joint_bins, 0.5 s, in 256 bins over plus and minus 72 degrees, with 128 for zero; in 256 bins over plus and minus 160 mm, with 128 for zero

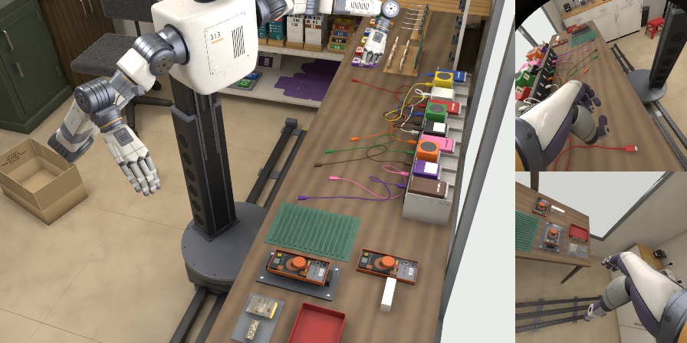R joints -14 59 56 126 75 -102 9, 360 -479 371, 0 0 -100, 100 0 0, 96, tips 15 -12 123, 21 106 124, 4 106 125, -13 107 122, -28 104 102. L joints -45 57 50 71 102 -106 -90, 163 614 131, -29 -18 -94, -54 84 0, 11, tips 17 -29 106, 17 -66 108, 6 -43 74, -10 -40 66, -21 -39 60. Torso joints 789. Base. Camera 1319 -883 1237, -58 47 -66, 67 74 -6

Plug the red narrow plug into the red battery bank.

128 128 128 128 128 128 128 255 128 128 128 128 128 128 128 128 128 128 128 128 128 128 128 129 130 123 127 127 127 120 29 128 128 128 128 128 128 128 128 128 128 128 128 128 128 128 128 128 128 128
